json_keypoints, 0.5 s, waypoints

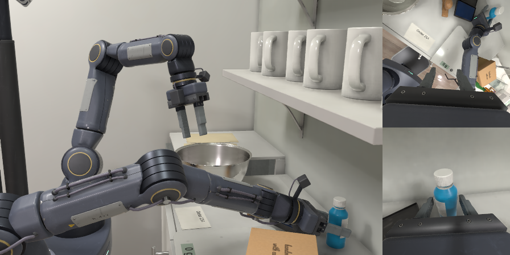R 793 107 55, 91 22 -34, 24 -97 0, 64. L 413 111 289, 23 -19 -96, 76 -58 29, 52. Camera 531 -839 526, -13 96 -23, 99 13 1
{"right": {"points": [683.0, 80.4, 95.4, 782.7, 148.1, 54.9, 802.6, 66.5, 54.9]}, "left": {"points": [385.3, 133.6, 403.4, 439.8, 90.2, 299.3, 385.3, 132.1, 278.2]}}

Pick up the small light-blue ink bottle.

{"right": {"points": [683.1, 79.9, 95.9, 784.3, 141.4, 55.3, 801.3, 72.0, 55.3]}, "left": {"points": [385.3, 133.3, 403.5, 439.8, 90.0, 299.3, 385.3, 131.8, 278.2]}}
